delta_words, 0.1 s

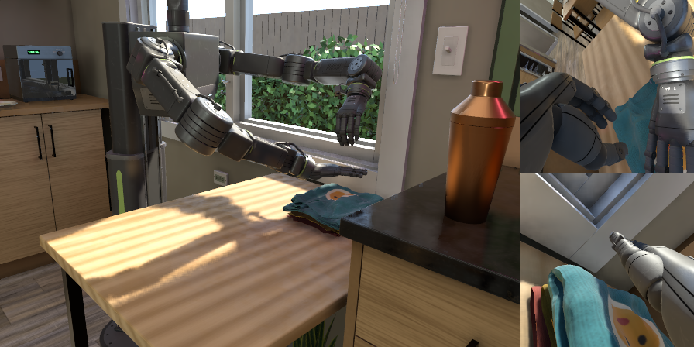R 226 372 1088, 49 87 6, 85 -49 19, 26, tips 46 87 63, 23 121 81, 4 131 84, -15 123 80, -34 103 72. L 230 219 1053, 9 99 -10, 60 3 80, 25, tips 13 -21 104, 18 -58 105, 3 -58 105, -11 -59 102, -23 -60 92. Base. Camera 421, 1 28 96, 100 -2 0

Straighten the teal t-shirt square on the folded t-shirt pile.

R right 11 near 6 cw 8 close 1i500500500m500500501r500500500 L right 0 open 1t500500500i500500501m500500500r500500500l500500500 B500500500
